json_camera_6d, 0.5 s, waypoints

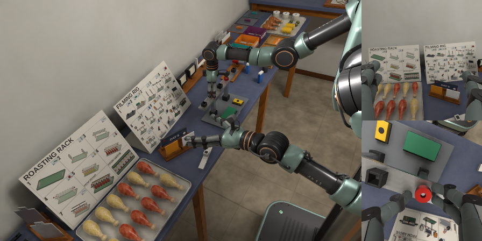R 164 -144 1317, 11 71 70, -18 70 -69, 30, tips 0 -24 145, 12 23 146, -12 23 146. L 72 27 849, -78 -20 59, 59 -53 61, 126, tips 0 75 145, 12 -74 147, -12 -74 147. Base. Camera 1000, -11 -71 -69
{"right": {"position": [0.164, -0.144, 1.317], "rotation": [0.978, 0.049, -0.201, -0.177, 0.704, -0.688], "gripper": 0.030, "thumb": [0.000, -0.024, 0.145], "index": [0.012, 0.023, 0.146], "middle": [-0.012, 0.023, 0.146]}, "left": {"position": [0.072, 0.027, 0.849], "rotation": [-0.189, -0.825, -0.532, 0.594, -0.528, 0.607], "gripper": 0.126, "thumb": [0.000, 0.075, 0.145], "index": [0.012, -0.074, 0.147], "middle": [-0.012, -0.074, 0.147]}, "base": [0.000, 0.000, 0.000]}

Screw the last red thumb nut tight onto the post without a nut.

{"right": {"position": [0.162, -0.142, 1.318], "rotation": [0.665, -0.572, 0.480, 0.739, 0.410, -0.535], "gripper": 0.022, "thumb": [0.000, -0.020, 0.145], "index": [0.012, 0.019, 0.146], "middle": [-0.012, 0.019, 0.146]}, "left": {"position": [0.072, 0.027, 0.849], "rotation": [-0.189, -0.825, -0.533, 0.594, -0.528, 0.607], "gripper": 0.126, "thumb": [0.000, 0.075, 0.145], "index": [0.012, -0.074, 0.147], "middle": [-0.012, -0.074, 0.147]}, "base": [0.000, 0.000, 0.000]}
